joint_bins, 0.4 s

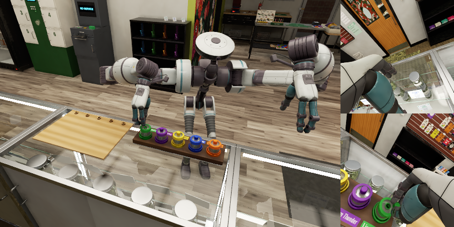R joints -35 102 98 121 73 -92 59, 655 -418 116, 3 -2 -100, 94 -33 4, 8, tips 21 41 153, 34 67 155, 9 71 155. L joints 145 39 -73 87 76 -95 45, 831 172 265, 0 0 -100, -100 0 0, 119, tips 21 14 152, 30 -130 154, 6 -130 154. Torso joints 282. Base. Camera 1462 -301 678, -84 2 -54, 1 100 2

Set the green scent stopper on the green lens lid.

128 131 125 130 126 129 134 0 128 128 128 128 128 128 128 128 128 128 128 128 128 128 128 128 255 128 128 128 128 128 128 128 128 128 128 128 128 128
